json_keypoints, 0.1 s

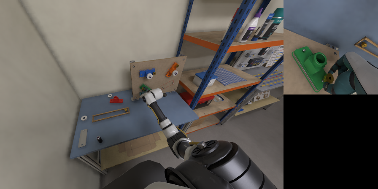R 623 -385 1013, 98 -21 0, 8 35 -94, 9, tips 15 30 124, 15 63 125, 7 45 63, -10 43 56, -22 42 51. Base. Head -30 42. Camera 65 -46 1544, 64 -37 -67, -50 -87 0
{"arm": {"points": [505.6, -359.7, 1012.6, 621.7, -390.4, 1026.1, 623.9, -380.3, 998.9], "thumb": [15.2, 29.6, 124.5], "index": [15.2, 62.5, 125.3], "middle": [6.7, 44.9, 62.9], "ring": [-10.0, 42.7, 56.0], "little": [-21.9, 41.6, 50.6]}, "base": [0.0, 0.0, 0.000], "head": [-0.521, 0.732]}

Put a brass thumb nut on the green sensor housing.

{"arm": {"points": [508.8, -360.9, 1011.5, 625.2, -390.0, 1020.9, 626.8, -383.1, 1002.2], "thumb": [17.8, 54.3, 115.8], "index": [19.2, 39.7, 116.1], "middle": [6.7, 44.9, 62.8], "ring": [-10.1, 42.9, 56.0], "little": [-21.4, 41.2, 50.9]}, "base": [0.0, 0.0, -0.001]}
